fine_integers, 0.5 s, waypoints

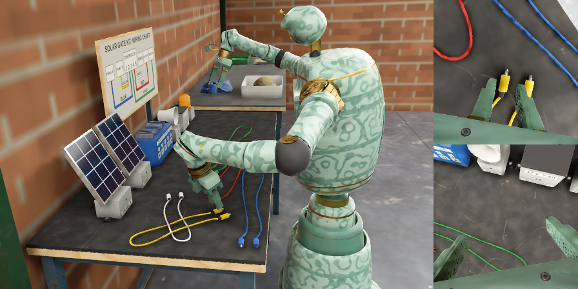R 512 -358 1080, 35 18 -92, 47 -88 0, 110. L 389 386 881, -25 -23 -94, -66 75 -1, 28. Base. Camera 189 1393 1465, 17 -92 -36, -98 -17 -4
51154,-35820,107966,-28980,-7168,-5934,11000,38892,38584,88060,9918,-26290,1824,2763,0,0,0

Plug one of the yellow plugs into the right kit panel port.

51110,-35798,107958,-28922,-6966,-5939,11000,38962,38440,85625,9933,-26316,1835,2763,-12,46,3
